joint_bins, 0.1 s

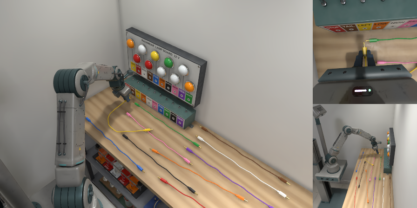R joints -47 36 -16 91 -2 38 35, 587 328 57, 34 1 -94, 3 -100 0, 12. Torso joints 454. Base. Camera -48 -486 960, 54 50 -68, 69 -73 1

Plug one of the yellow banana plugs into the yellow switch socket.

131 132 129 123 129 128 127 0 128 128 128 128
